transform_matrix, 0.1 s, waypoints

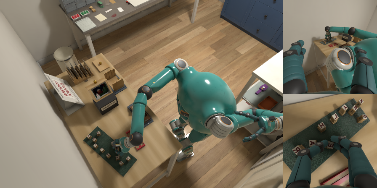R 643 104 56, 53 -24 -82, -10 -97 22, 8, tips 0 -13 144, 12 10 145, -12 16 147. L 0 302 311, 94 -32 -9, -32 -95 -2, 126, tips 0 75 145, 12 -74 147, -12 -74 147. Base. Camera 586 529 1245, -16 -53 -84, -94 33 -3
right matrix: 0.844 -0.097 0.527 0.643 0.036 -0.971 -0.237 0.104 0.535 0.219 -0.816 0.056; gripper: 0.008; thumb: 0.000 -0.013 0.144; index: 0.012 0.010 0.145; middle: -0.012 0.016 0.147
left matrix: 0.078 -0.318 0.945 0.000 -0.043 -0.948 -0.316 0.302 0.996 -0.016 -0.088 0.311; gripper: 0.126; thumb: 0.000 0.075 0.145; index: 0.012 -0.074 0.147; middle: -0.012 -0.074 0.147
base: 0.000 0.000 0.000

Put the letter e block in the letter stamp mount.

right matrix: 0.844 -0.097 0.527 0.641 0.036 -0.971 -0.236 0.102 0.535 0.218 -0.816 0.077; gripper: 0.000; thumb: 0.000 -0.006 0.142; index: 0.012 0.009 0.144; middle: -0.012 0.006 0.144
left matrix: 0.078 -0.318 0.945 0.000 -0.043 -0.948 -0.316 0.303 0.996 -0.016 -0.088 0.311
